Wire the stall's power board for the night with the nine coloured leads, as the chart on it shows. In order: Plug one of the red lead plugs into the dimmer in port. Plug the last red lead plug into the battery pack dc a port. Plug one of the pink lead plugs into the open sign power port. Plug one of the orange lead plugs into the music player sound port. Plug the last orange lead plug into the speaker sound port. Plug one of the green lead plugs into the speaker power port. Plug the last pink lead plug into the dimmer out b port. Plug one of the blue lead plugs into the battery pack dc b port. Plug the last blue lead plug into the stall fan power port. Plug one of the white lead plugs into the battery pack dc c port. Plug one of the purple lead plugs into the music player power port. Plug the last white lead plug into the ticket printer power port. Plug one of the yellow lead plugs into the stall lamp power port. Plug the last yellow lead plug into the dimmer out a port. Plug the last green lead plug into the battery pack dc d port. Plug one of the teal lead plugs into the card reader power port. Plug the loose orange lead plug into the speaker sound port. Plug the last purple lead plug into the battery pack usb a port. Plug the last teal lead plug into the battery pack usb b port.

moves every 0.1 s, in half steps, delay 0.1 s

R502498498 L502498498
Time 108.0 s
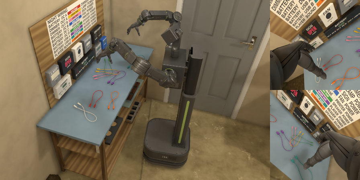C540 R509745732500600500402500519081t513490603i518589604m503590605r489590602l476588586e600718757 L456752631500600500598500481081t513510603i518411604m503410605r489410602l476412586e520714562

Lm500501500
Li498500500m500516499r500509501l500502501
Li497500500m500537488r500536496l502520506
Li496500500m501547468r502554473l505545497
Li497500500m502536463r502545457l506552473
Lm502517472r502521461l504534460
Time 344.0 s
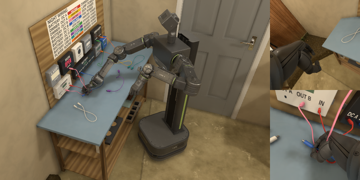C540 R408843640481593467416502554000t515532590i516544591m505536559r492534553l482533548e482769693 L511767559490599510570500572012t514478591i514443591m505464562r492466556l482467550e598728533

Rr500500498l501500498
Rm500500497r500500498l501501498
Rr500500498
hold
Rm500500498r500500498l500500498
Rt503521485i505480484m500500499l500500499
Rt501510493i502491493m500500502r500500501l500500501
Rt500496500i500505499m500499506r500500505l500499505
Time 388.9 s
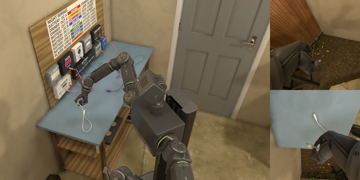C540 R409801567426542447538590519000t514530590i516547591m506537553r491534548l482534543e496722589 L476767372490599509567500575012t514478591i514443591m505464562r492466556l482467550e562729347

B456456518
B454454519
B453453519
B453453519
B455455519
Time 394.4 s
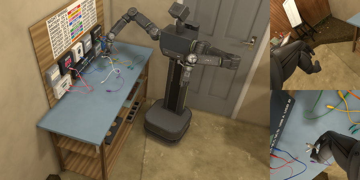C540 R442801723460542419525590534000t514530590i515547592m506538553r491535547l482535543e508722786 L594767583487599503523500597012t514478591i514443591m505464562r492466556l482467550e682729604

hold
hold
hold
hold
R499500488492506502500
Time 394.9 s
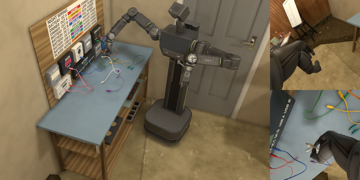C540 R442801723460542419525590534000t514530590i515547592m506538553r491535547l482535543e508722786 L594767582487599503523500597012t514478591i514443591m505464562r492466556l482467550e682729604

R493502469485514506500
R478510441476524510500
R466518424471530515500
R453526418471532517500e442510444
R443532423475528518500e432510425
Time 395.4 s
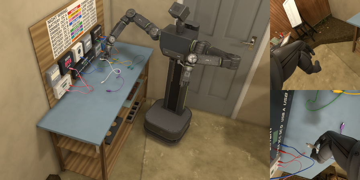C540 R437803713447528420523596519000t514530590i515547592m506538553r491535547l482535543e504724783 L594767582487599503523500597012t514478591i514443591m505464562r492466556l482467550e682729604

R438540436481522517500e432518419
R435548447487516513500
R429556461494508512500
R426562472500504510500
R427562486506498507500
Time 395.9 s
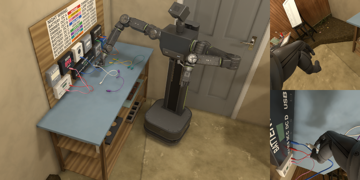C540 R423812700435514425514599506000t514530590i515547592m506538553r491535547l482535543e491731769 L594767582487599503523500597012t514478591i514443591m505464562r492466556l482467550e682729604

R433558495509494504500
R449544499509490504500
R466532502507492503500
R482518504t504524483i506476481r500501500
hold
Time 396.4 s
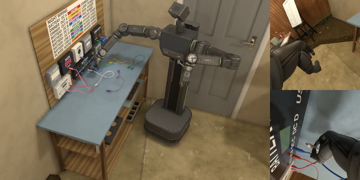C540 R411822699439516423511599512000t514530590i515547592m506538553r491535547l482535543e488751764 L593767582487599503523500597012t514478591i514443591m505464562r492466556l482467550e682729604

hold
R500498502
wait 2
R495498503
R487496505
R481496506e503524495
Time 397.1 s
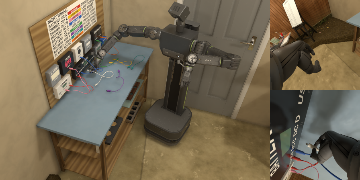C540 R410823699439516423511599512000t514530590i515547592m506538553r492536547l482535543e488753763 L594767582487599503523500597012t514478591i514443591m505464562r492466556l482467550e682729604

R479496509
R480498511
R479498509
R483498508
R489498505
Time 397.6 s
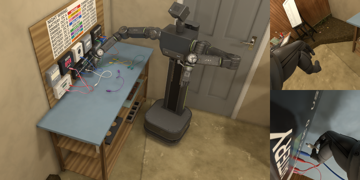C540 R405823700439516423511599512000t514530590i515547592m506538553r492536547l482535543e489757762 L594767582487599503523500597012t514478591i514443591m505464562r492466556l482467550e682729604

R492498502502500500500
hold
R498498502500500500500
R501496506497500503500
R499496506
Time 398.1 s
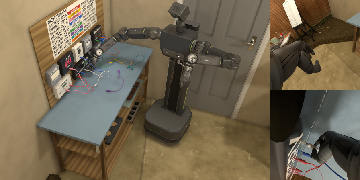C540 R403823701439517423511599513000t513530590i515548592m506538553r492536547l482535543e489759761 L594767582487599503523500597012t514478591i514443591m505464562r492466556l482467550e682729604

R495498507500500500500
R491498506502500500500
R487498507
R486498509
R484498510
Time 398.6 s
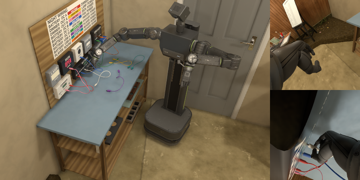C540 R403823702439517422511599513000t512531590i515548592m506538553r492536547l482535543e489760760 L594767582487599503523500597012t514478591i514443591m505464562r492466556l482467550e682729604

R482498510
R481496508t508523483i506475479
hold
hold
R491496504
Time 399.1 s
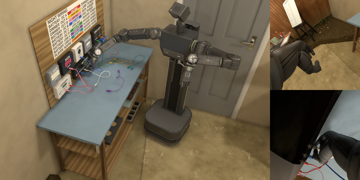C540 R401823702439517422511599513000t509531589i515548592m506538553r492536547l482535543e489762759 L594767582486599503523500597012t514478591i514443591m505464562r492466556l482467550e682729604

R497496503
R500496502
R502496502
R502496502
hold
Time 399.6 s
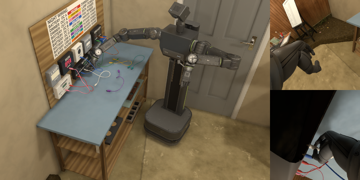C540 R402823702439517423511599513000t510531590i516548592m506538553r492536547l482535543e489761760 L594767582487599503523500597012t514478591i514443591m505464562r492466556l482467550e682729604

hold
hold
R495496503
R491496506
R488496509
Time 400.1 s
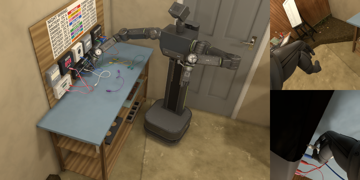C540 R402823702439517422511599513000t510531590i516548592m506538553r492536547l482535543e489761760 L594767582487599503523500597012t514478591i514443591m505464562r492466556l482467550e682729604

R486496509
R483496508
R482496504
R486498503502500500500
R487498507
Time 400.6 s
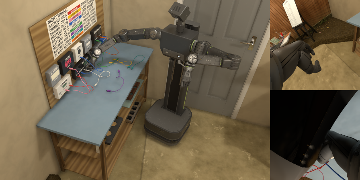C540 R401823703439517422511599513000t509531589i515548592m506538553r492536547l482535543e489762759 L594767582486599503523500597012t514478591i514443591m505464562r492466556l482467550e682729604

R487496507498500502500
R487494507497500503500
hold
R487496507500500502500
hold
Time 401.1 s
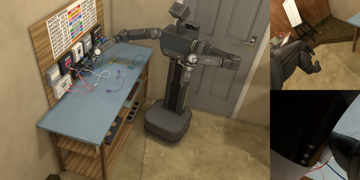C540 R400823703439516422511599512000t509531589i515548592m506538553r492536547l482535543e489763758 L594768582486599503523500597012t514478591i514443591m505464562r492466556l482467550e682729604

hold
R493498504
R497498503
R502498502
R504498501
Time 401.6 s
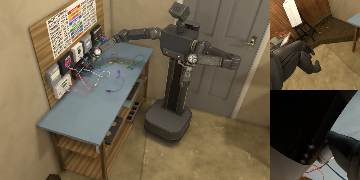C540 R401823703439517423511599513000t510531589i515548592m506538553r492536547l482535543e489762759 L594767582486599503523500597012t514478591i514443591m505464562r492466556l482467550e682729604

R504498501
hold
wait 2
Rt505519488i504480486
Rt502507497i501492496
Rt500499500i500501500
